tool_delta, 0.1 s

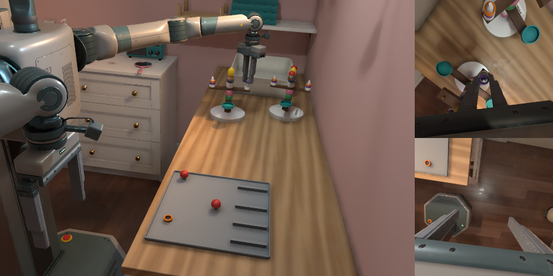R -263 471 533, 0 100 0, -16 0 -99, 128. L 213 509 1547, 0 100 0, 68 0 -73, 25. Base. Camera 698, 2 47 88, 100 -5 0

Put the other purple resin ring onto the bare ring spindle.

R500500500 L500501516500500500485 B500500500
